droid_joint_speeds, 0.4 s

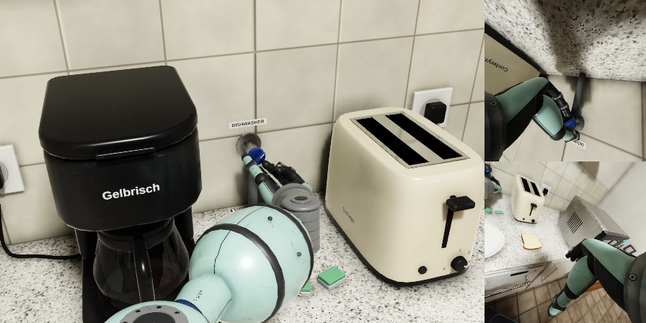R joints 134 12 -90 116 -84 88 -77, 380 56 1165, 0 0 -100, 100 0 0, 96, tips 15 -12 123, 21 106 124, 4 106 125, -13 107 122. L joints 76 55 -85 59 4 -36 -45, 751 643 1012, 51 83 24, -70 23 68, 23, tips 17 -6 125, 20 -44 118, 5 -44 116, -9 -31 78. Torso joints 367. Camera 73 291 1445, 76 44 -48, 49 -87 -2

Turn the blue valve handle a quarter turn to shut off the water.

[0.00, 0.00, 0.00, 0.00, 0.00, 0.00, 0.00, 0.00, 0.000, 0.000, 0.000, 0.000, 0.000, 0.000, 0.000, 0.000, 0.000, 0.000, 0.000, 0.000, 0.02, -0.03, 0.00, -0.10, 0.03, 0.07, -0.04, 0.76, 0.000, 0.000, 0.000, 0.000, 0.000, 0.000, 0.000, 0.000, 0.000, 0.000, 0.000, 0.000, 0.000]
